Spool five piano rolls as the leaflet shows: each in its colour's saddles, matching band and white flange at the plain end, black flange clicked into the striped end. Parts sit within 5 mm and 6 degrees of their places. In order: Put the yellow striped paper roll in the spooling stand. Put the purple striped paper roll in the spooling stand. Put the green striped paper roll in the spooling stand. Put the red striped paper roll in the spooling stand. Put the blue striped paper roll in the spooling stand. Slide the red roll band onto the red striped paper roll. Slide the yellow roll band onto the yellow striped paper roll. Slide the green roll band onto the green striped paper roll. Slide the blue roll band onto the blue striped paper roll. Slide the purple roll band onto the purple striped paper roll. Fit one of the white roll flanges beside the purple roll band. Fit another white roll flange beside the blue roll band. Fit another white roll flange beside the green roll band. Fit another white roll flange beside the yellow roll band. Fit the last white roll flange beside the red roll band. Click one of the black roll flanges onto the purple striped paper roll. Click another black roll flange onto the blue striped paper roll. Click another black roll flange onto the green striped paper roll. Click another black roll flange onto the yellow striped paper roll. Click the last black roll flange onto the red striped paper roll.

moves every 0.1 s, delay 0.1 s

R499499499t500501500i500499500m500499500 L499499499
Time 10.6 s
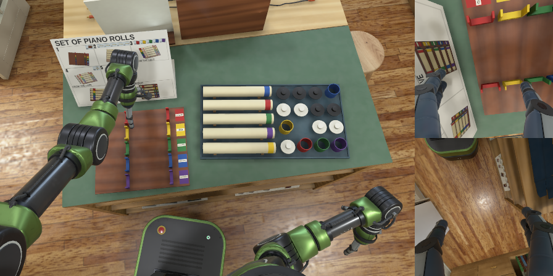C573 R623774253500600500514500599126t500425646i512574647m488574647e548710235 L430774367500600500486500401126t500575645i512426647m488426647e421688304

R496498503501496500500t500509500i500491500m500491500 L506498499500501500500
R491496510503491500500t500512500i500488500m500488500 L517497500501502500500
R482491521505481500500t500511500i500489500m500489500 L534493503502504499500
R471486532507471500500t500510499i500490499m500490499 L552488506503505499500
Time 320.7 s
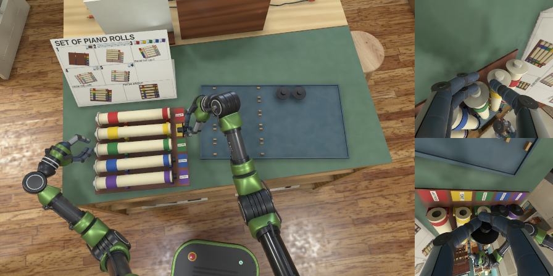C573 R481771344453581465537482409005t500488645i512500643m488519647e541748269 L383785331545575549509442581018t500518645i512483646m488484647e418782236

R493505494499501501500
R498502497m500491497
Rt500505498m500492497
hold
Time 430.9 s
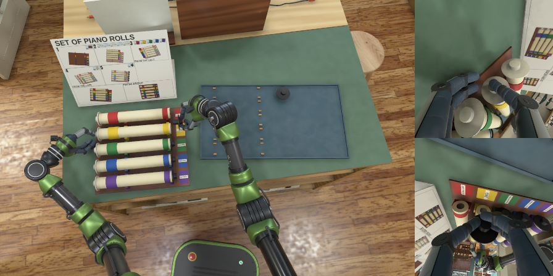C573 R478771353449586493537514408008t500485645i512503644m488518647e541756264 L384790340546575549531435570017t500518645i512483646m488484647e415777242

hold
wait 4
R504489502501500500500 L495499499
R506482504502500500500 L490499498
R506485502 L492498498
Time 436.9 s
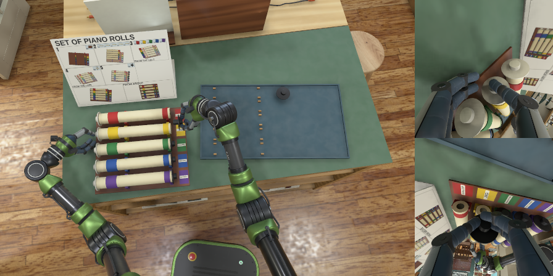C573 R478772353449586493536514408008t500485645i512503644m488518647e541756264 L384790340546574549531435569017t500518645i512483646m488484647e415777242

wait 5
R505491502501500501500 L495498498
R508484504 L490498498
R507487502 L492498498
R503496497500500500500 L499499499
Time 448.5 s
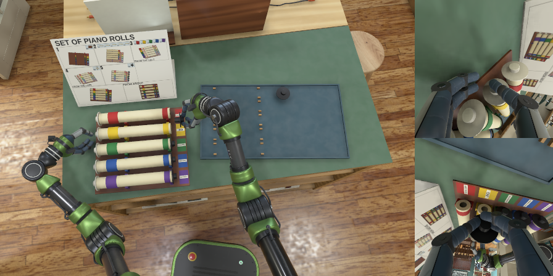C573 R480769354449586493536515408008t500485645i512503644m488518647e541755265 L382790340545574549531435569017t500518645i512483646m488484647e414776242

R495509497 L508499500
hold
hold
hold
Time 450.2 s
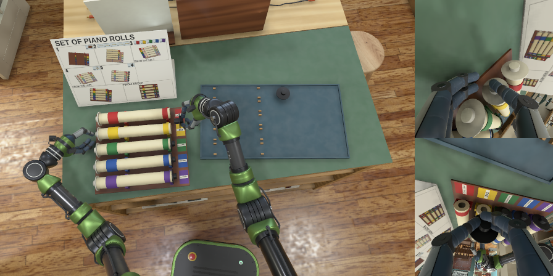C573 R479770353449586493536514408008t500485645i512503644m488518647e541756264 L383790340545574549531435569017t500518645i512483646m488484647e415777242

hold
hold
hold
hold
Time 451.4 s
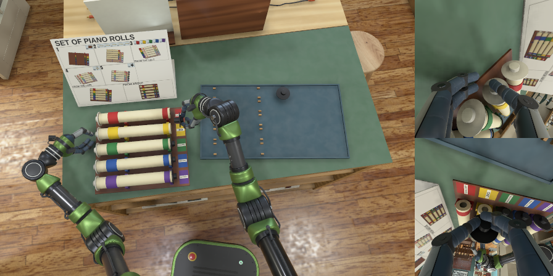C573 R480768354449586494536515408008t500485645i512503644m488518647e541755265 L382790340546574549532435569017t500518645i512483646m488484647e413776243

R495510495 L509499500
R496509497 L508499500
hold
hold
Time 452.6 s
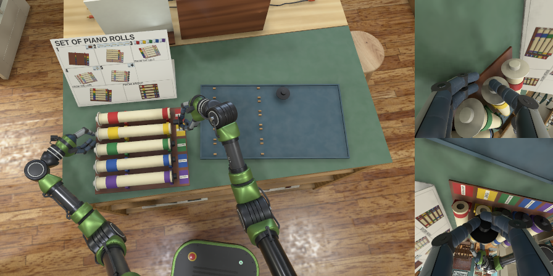C573 R478772353449586493536514408008t500485645i512503644m488518647e541756264 L384790340546574549532435569017t500518645i512483646m488484647e415777242

R506487501501500500500 L493498498
R503496497 L500499498500499500500
R498506495499500499500 L506498499
R495510495 L509499499
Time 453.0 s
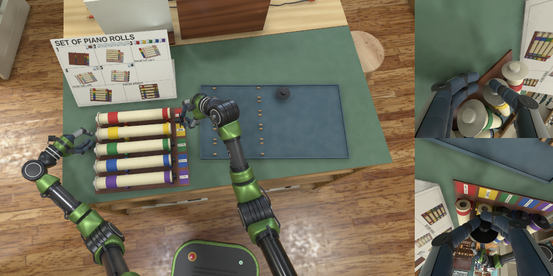C573 R480769354449586494536515408008t500485645i512503644m488518647e541755265 L382790340546574549531435569017t500518645i512483646m488484647e414776242

R496509497499500500500 L508499499
L505499499
hold
hold
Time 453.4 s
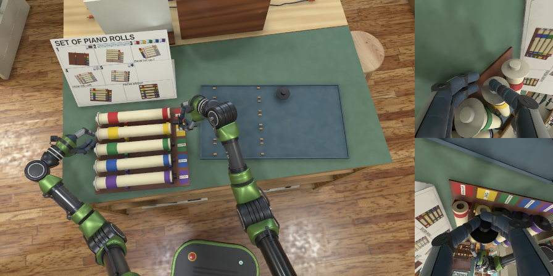C573 R478771353449586493536514408008t500485645i512503644m488518647e541756264 L384790340545574549531435570017t500518645i512483646m488484647e415777242

hold
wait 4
R504491501501500501500 L495499499
R508485503502500501500 L490498498
R507487502 L492498498
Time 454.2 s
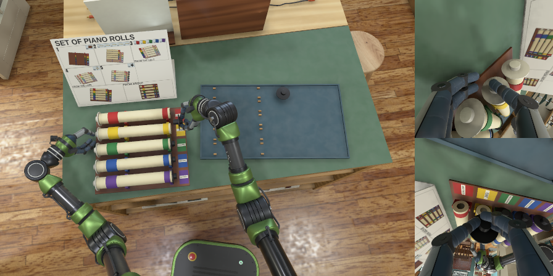C573 R479770354449586493536515408008t500485645i512503644m488518647e541756264 L383790340545574549531435570017t500518645i512483646m488484647e414777242

R503496497500500500500 L499498499
R498505495499500499500 L506499500
R495510495 L509499500
R496508497 L508499499
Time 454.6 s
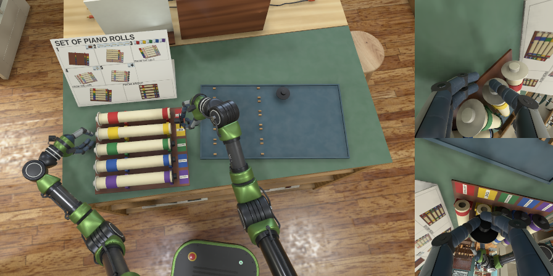C573 R479770353449586493536514408008t500485645i512503644m488518647e541756264 L383790340545574549531435570017t500518645i512483646m488484647e414777242

R498505498
hold
hold
hold
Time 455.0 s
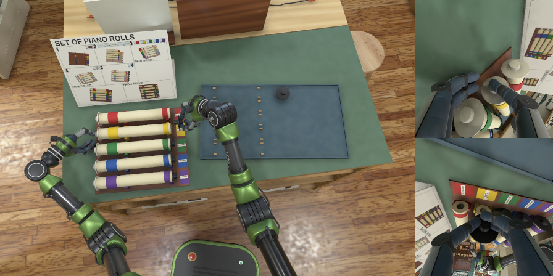C573 R478772353449586493536514408008t500485645i512503644m488518647e541756264 L384790340545574549531435570017t500518645i512483646m488484647e415777242

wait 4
R504491502501500501500 L495499499
R508485504 L490499498
R507487502 L492498498
R503496497499500500500 L499498499
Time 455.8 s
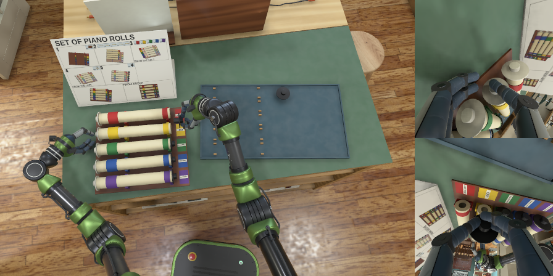C573 R479769354449586494536515408008t500485645i512503644m488518647e541755264 L382790340545574549531435570017t500518645i512483646m488484647e414777242

R498505495 L506499499
R495510495 L510499500
R496509497
hold
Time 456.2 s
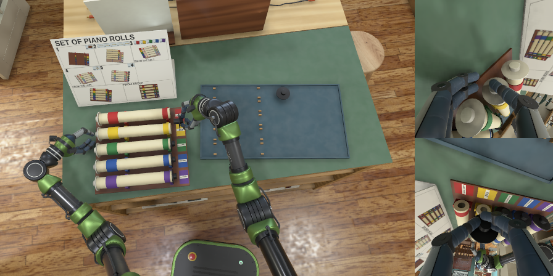C573 R479770353449586493536514408008t500485645i512503644m488518647e541756264 L384790340545574549531435570017t500518645i512483646m488484647e415777242

hold
hold
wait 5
R504491501501499501500 L495498498
R507484503502499501500 L490498498
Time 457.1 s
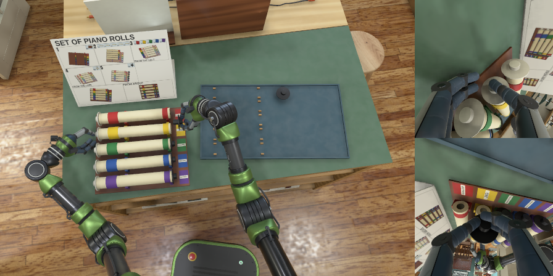C573 R478772353449586493536514408008t500485645i512503644m488518647e541756264 L384790340545574549531435570017t500518645i512483646m488484647e415777242

R506487501 L493498498
R503496497500500499500 L500499498
R498506495499500499500 L506499499
R495510496 L509499500
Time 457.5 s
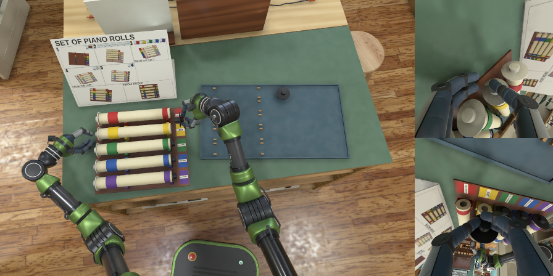C573 R480768354449586494537515408008t500485645i512503644m488518647e541755265 L382790340545574549531435570017t500518645i512483646m488484647e414776242

R496509497
L505499499
hold
hold
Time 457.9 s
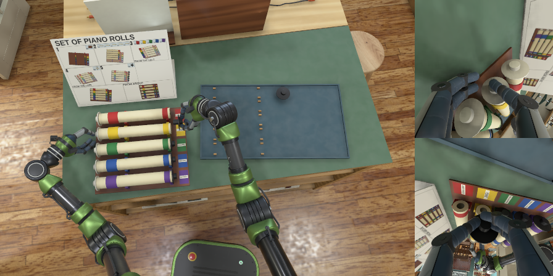C573 R478771353449586493537514408008t500485645i512503644m488518647e541756264 L384790340545574549531435570017t500518645i512483646m488484647e415777242

hold
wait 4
R505491502501500501500 L495499499
R508485504 L490499498
R507487502 L492498498
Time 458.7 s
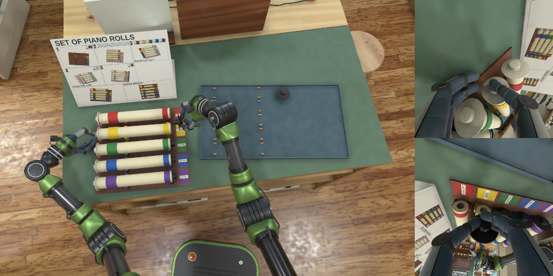C573 R479770353449586493537515408008t500485645i512503644m488518647e541756264 L384790340545574549531435570017t500518645i512483646m488484647e415777242

R503496497499500500500 L499498499
R498506495 L506499499
R495510495 L509499500
R495509497 L508499499
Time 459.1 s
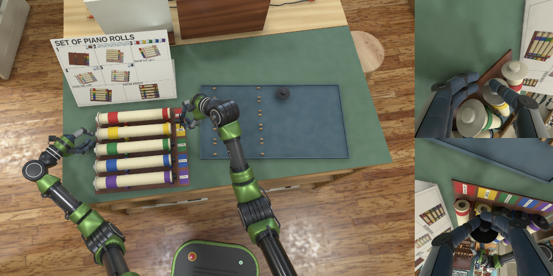C573 R479770353449586493537514408008t500485645i512503644m488518647e541756264 L383790340545574549531435570017t500518645i512483646m488484647e415777242

hold
hold
hold
hold
hold
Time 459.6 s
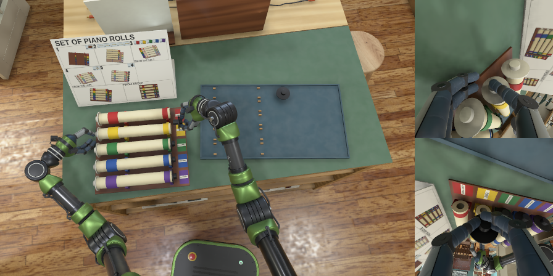C573 R478772353449586493537514408008t500485645i512503644m488518647e541756264 L384790340545574549531435570017t500518645i512483646m488484647e415777242

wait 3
R505491502501500500500 L495499499
R508484504502500501500 L490499498
R507487502501500500500 L492498498
R503496497 L499498499
R498506494499500499500 L506499499
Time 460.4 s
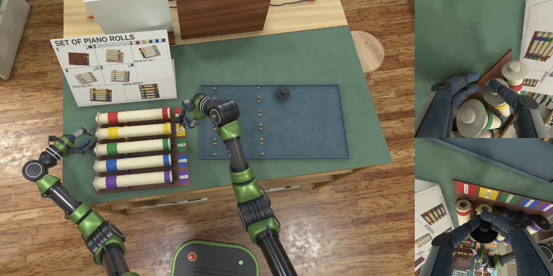C573 R480768354449586494537515408008t500485645i512503644m488518647e541755265 L382790340545574549531435570017t500518645i512483646m488484647e414776242

R495510495 L509499500
R496509497 L508499500
R498505498
hold
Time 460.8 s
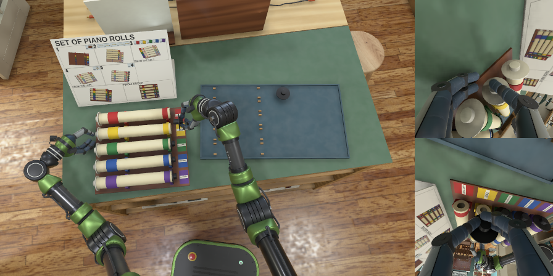C573 R479771353449586493537514408008t500485645i512503644m488518647e541756264 L384790340545574549531435570017t500518645i512483646m488484647e415777242

hold
hold
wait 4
R505491502501500501500 L495499498
R507484504502500501500 L490499497
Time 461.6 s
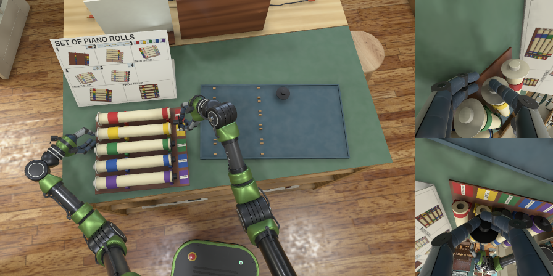C573 R478772353449586493537514408008t500485645i512503644m488518647e541756264 L384790340545574549531435570017t500518645i512483646m488484647e415777242

R507487502501500501500 L492498498
R503496497499500500500 L500498498
R498506495 L506499499
R495510495 L509499499
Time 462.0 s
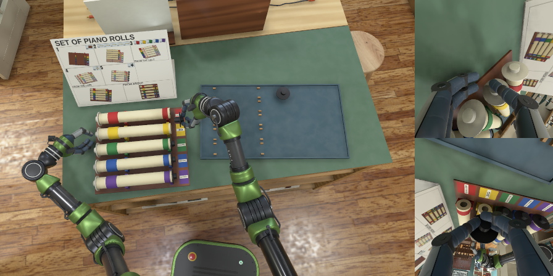C573 R480768354449586494536515408008t500485645i512503644m488518647e541755265 L382790340545574549531435570017t500518645i512483646m488484647e414776242

R496509496 L508499500
L505499499501501501500
hold
R500500499
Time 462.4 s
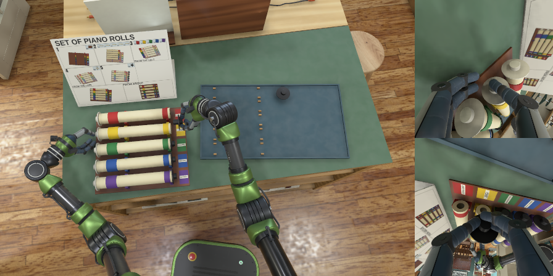C573 R478771353449586493537514408008t500485645i512503644m488518647e541756264 L384790340545574549531435569017t500518645i512483646m488484647e415777242

L501498499500500500500
hold
hold
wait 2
R505490502501500500500 L495499499
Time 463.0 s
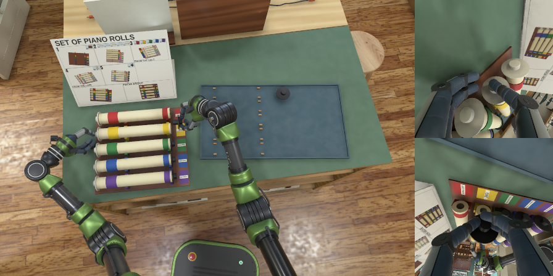C573 R478772353449586493536514408008t500485645i512503644m488518647e541756264 L384790340545574549532435569017t500518645i512483646m488484647e415777242

R508484504502500501500 L490499498
R507487502501500500500 L492499498
R503496497499500500500 L499499499
R498506495 L506499499
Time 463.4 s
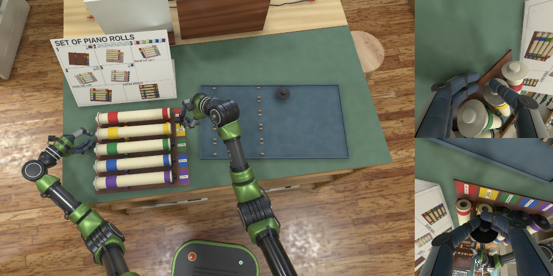C573 R480768354449586494536515408008t500485645i512503644m488518647e541755265 L382790340545574549532435569017t500518645i512483646m488484647e414776242

R495510495 L509498500
R496509497 L508499499
R498505498
L503499499
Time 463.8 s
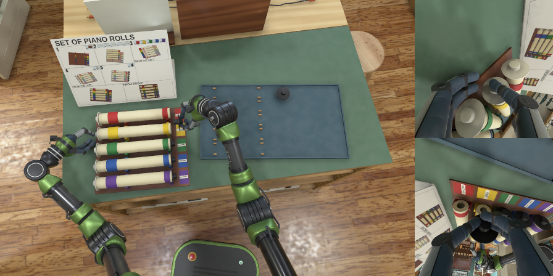C573 R478771353449586493536514408008t500485645i512503644m488518647e541756264 L384790340545575549532435569017t500518645i512483646m488484647e415777242

hold
hold
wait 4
R505491502501500500500 L495498498
R508484504502500501500 L490498498
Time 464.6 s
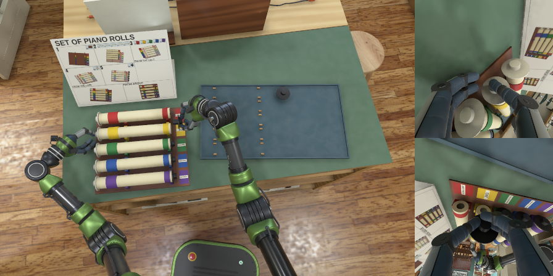C573 R478771353449586493536514408008t500485645i512503644m488518647e541756264 L384790340545575549532435569017t500518645i512483646m488484647e415777242

R507487502501500500500 L492498498
R503496497 L499499499
R498506494499500499500 L506499499
R495511495 L509499500
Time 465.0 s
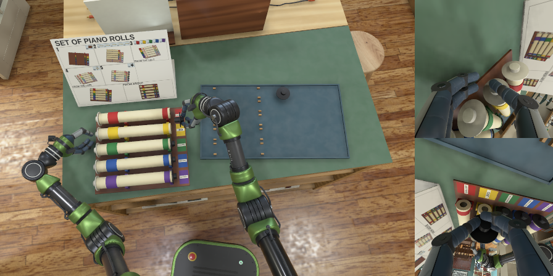C573 R480769354449586494536515408008t500485645i512503644m488518647e541755265 L382790340545574549532435569017t500518645i512483646m488484647e414776242

R496509496 L508499500
R498505498
L503498499
hold
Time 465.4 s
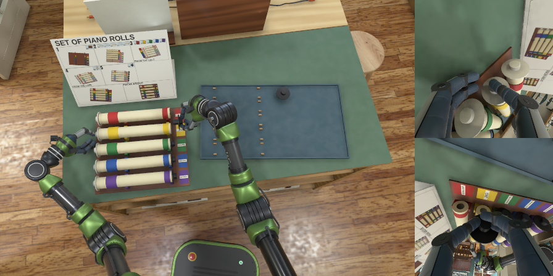C573 R478771353449586493536514408008t500485645i512503644m488518647e541756264 L384790340545575549532435569017t500518645i512483646m488484647e415777242

hold
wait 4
R505491502501500501500 L495499498
R508485504 L490499498
R507487501 L492499498
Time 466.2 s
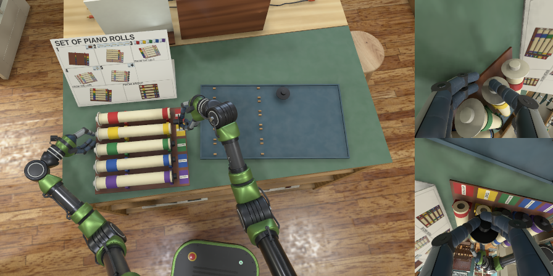C573 R479770354449586494536515408008t500485645i512503644m488518647e541755265 L383790340545575549532435569017t500518645i512483646m488484647e414777242

R502496497499500500500 L499499499
R497506495 L506499499
R495510495 L509498500
R496509497
